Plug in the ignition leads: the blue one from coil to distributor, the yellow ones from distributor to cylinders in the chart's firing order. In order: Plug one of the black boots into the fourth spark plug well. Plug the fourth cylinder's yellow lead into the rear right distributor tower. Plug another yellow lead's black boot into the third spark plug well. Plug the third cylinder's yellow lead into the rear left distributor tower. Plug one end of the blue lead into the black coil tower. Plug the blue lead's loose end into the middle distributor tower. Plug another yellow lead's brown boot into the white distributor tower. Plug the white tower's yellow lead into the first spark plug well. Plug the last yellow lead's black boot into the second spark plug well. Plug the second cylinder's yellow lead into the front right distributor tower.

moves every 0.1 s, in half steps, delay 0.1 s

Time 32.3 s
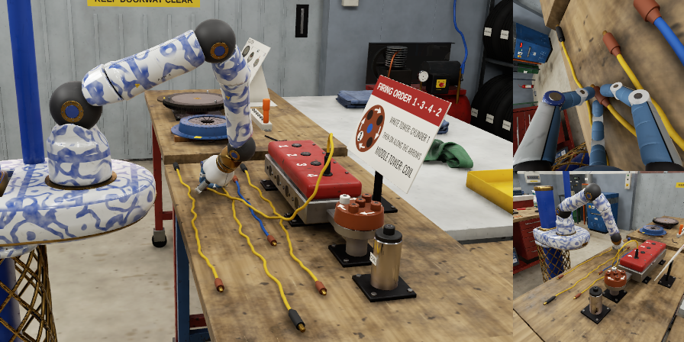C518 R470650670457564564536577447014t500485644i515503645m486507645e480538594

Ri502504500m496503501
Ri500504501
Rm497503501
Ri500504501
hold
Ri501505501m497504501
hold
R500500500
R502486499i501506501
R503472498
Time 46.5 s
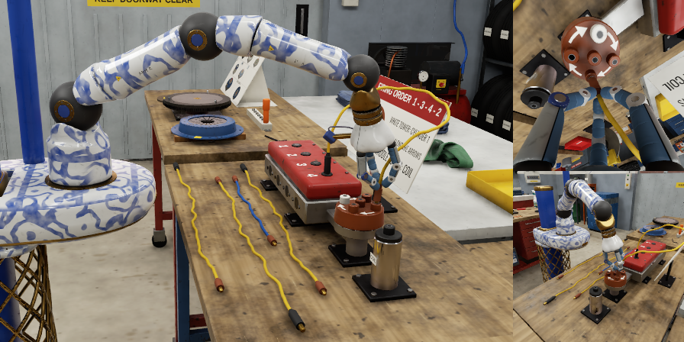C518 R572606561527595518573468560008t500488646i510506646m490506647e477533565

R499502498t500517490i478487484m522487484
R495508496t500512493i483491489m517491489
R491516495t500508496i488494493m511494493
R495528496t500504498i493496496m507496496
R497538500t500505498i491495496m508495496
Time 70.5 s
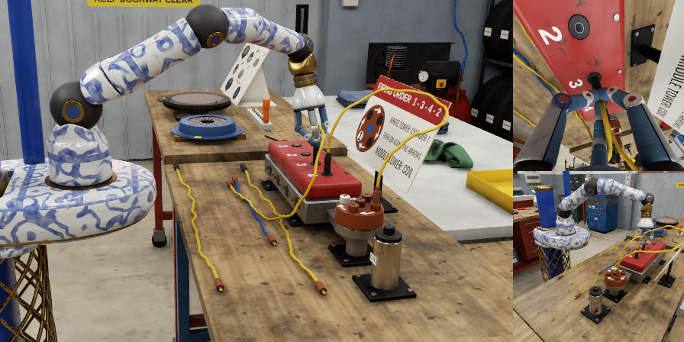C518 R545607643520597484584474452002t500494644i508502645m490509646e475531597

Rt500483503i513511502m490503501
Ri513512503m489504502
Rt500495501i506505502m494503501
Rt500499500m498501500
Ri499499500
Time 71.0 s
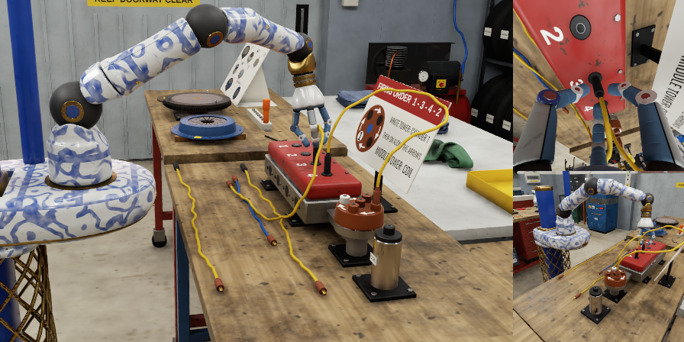C518 R545607643520597484584475452032t500476647i521513647m479512646e475531597

Rm501500500
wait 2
R487482510
R474460522e488482504
R459442532e481474507
R446438534502502503500e475466507
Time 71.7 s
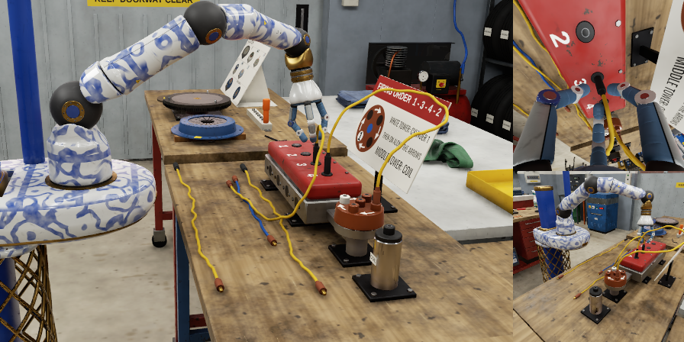C518 R543604644520597484584475452031t500477646i520512647m480512646e474528598

R430446527509508508500e471460489
R420458514517514515500
R416470502522516518500
R414478496524518522500
R415484495526518523500
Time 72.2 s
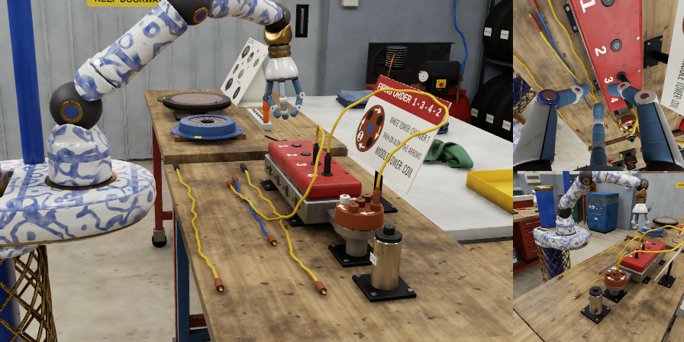C518 R525590652512599492582485444031t500477646i520512647m480512646e465517593

R420490498527518522500e473470442
R428498502527518522500e481480446
R438508508526518523500e487488454
R448522515526518523500e498500461
R459532519527518522500e509512463
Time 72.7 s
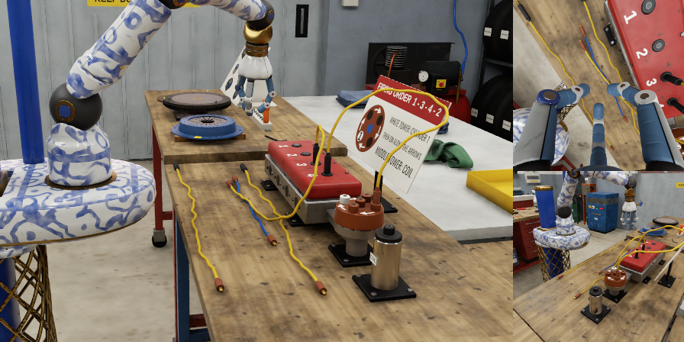C518 R503587653495599515571514431031t500477646i520512647m480512646e458509579

R470544523527518522500e523524467
R479556529526518520500e536536472
R487566535526518520500e549550475
R495572539527518522500
R499578541526518520500
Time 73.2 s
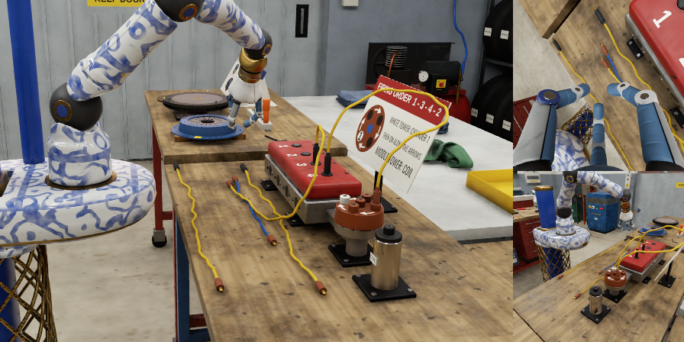C518 R493601662480588543551547428031t500477646i520512647m480512646e465516571

R499580541526520520500
R499578541527520519500
R501580537526518518500
R502582532521514514500e543602484
R500582523515510509500e534596489
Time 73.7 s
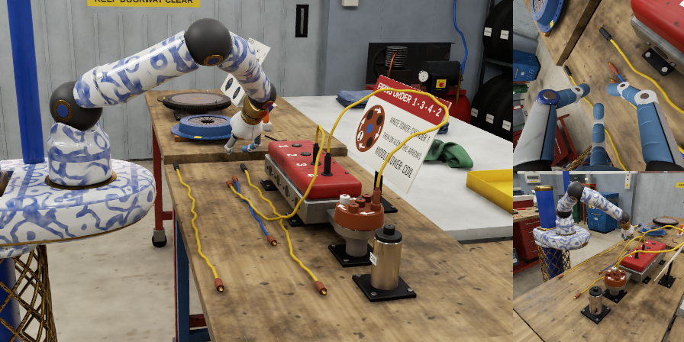C518 R493622673474570566528571436031t500477646i520512647m480512646e480539567

R500572510508506504500
R500556503
R498532501
hold
hold
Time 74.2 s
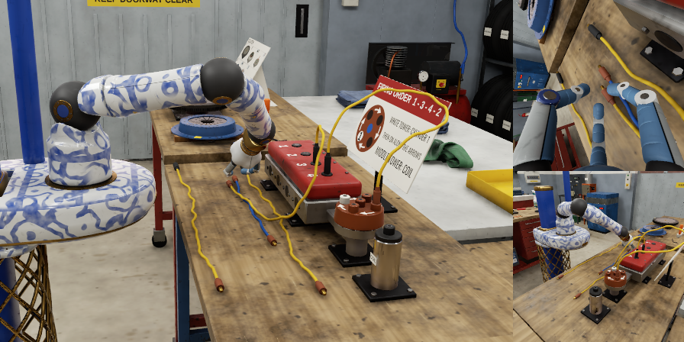C518 R493639677474564572522577440031t500477646i520512647m480512646e486556567

hold
R487514503500508500500
R472528506500514500500
R472534506500512500500
R478534502500508500500
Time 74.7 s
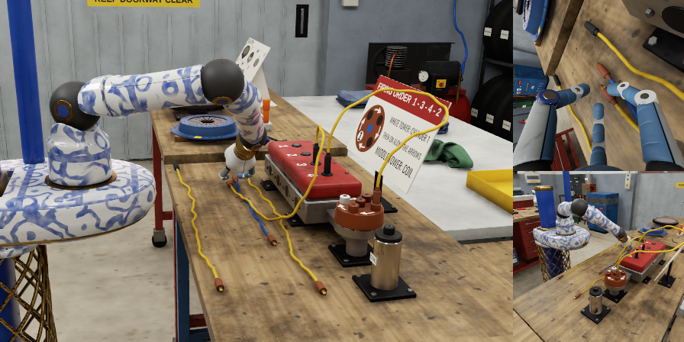C518 R489643678479564573518576438031t500477646i520512647m480512646e486556567

R482526496
R481518495
R478512494
R477510493
R485514494
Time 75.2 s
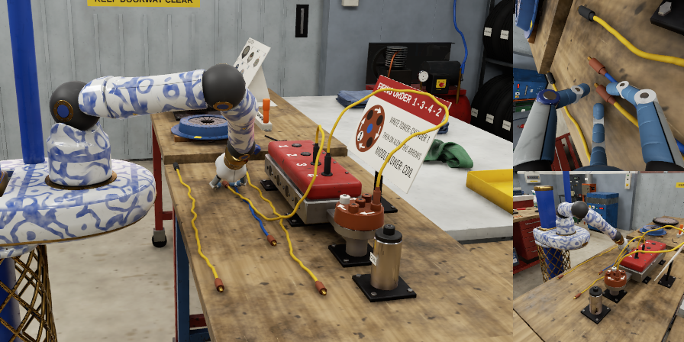C518 R484649677481564574517576438030t500477646i521509646m480512646e487559567

R494518499i498504500
R496516501500500503500t500502501i496504501m501500501
Rt500502499i496505500m502502500
Rt500506498i490503498m507499498
Rt500511495i484500495m513496495
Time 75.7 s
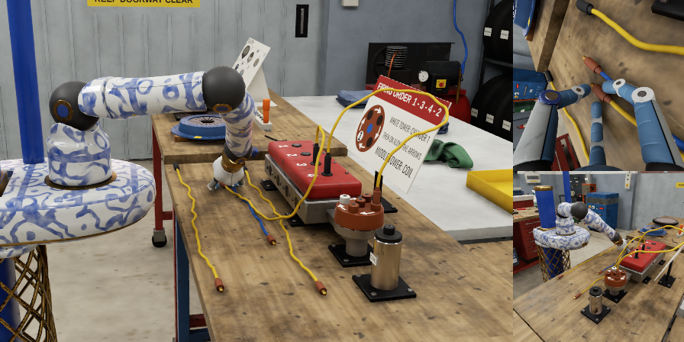C518 R483651676481564574517576438025t500479646i520503645m482507645e487560567

Rt500512495i483499494m515495493
Rm511496495
R498504501t500505498m511496495
Ri488502497
hold
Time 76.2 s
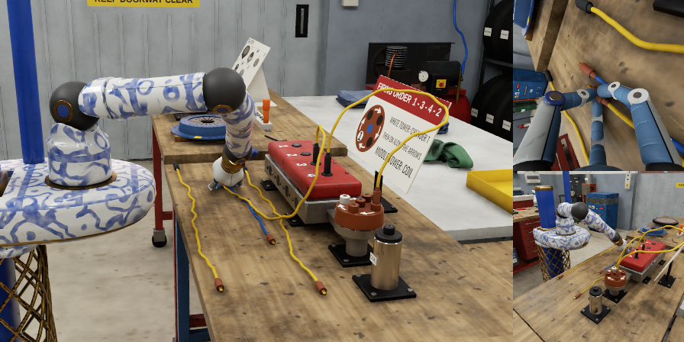C518 R483651676481564574517577438009t500488642i513499642m488504643e487561567

Rt500505499m512496495
Ri488502496
Rt500505498
Rt500506498i487501496m513495494
Ri488500496
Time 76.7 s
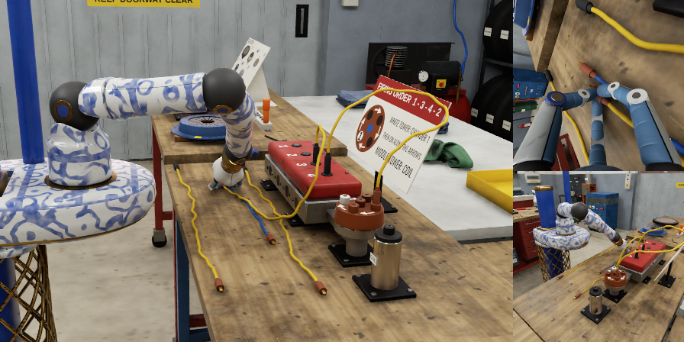C518 R483651676481564574516577438009t500489643i513499642m488504644e487561567

Rt500502499i492502498m509498496
Rt500495501i500507501m500503500
Rt500490503i506510503m494506502
Rt500490503i507511504m494507502
Ri507513504m493508503
